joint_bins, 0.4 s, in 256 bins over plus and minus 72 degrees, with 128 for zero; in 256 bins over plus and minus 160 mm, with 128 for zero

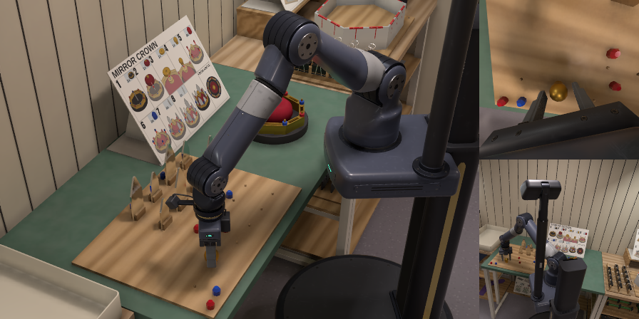R joints -38 61 71 0 49 38, 482 326 45, -1 -1 -100, 0 -100 1, 52. Torso joints 578. Base. Camera 455 1448 1119, -3 -81 -59, -100 4 -1

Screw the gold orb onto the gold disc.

128 129 127 128 127 128 28 128 128 128 128
